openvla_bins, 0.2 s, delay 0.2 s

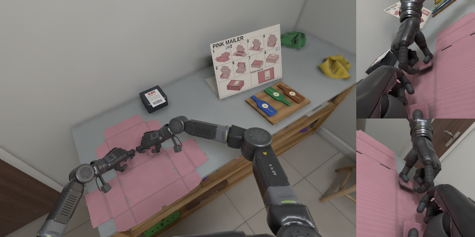R -141 159 903, -25 64 73, -95 -2 -31, 17, tips 17 25 105, 17 70 107, 6 44 71, -10 41 63, -21 40 57. L -221 199 880, 28 37 89, -58 80 -15, 16, tips 17 -25 105, 17 -70 107, 6 -44 71, -10 -41 63, -21 -40 57. Base. Camera 1561, -8 -62 -78

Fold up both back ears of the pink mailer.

128 127 127 128 128 128 70 127 125 128 127 130 128 128 128 128 128 128 129 128 128 128 128 127 126 128 128 128 71 127 131 128 127 126 128 128 128 128 128 128 128 128 128 128 128 128 128
